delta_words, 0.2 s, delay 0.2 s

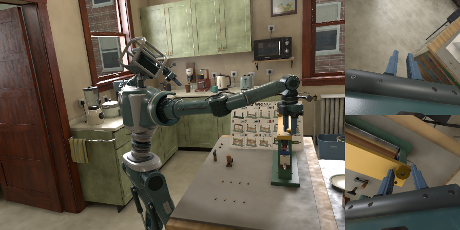R 474 391 1153, 0 100 0, 28 0 -96, 38. L 27 269 2134, 62 76 20, 30 0 -95, 20. Base. Camera 655, -2 23 97, 100 10 0

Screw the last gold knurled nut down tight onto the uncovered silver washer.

R right 0 ccw 55 L right 0 B500500500
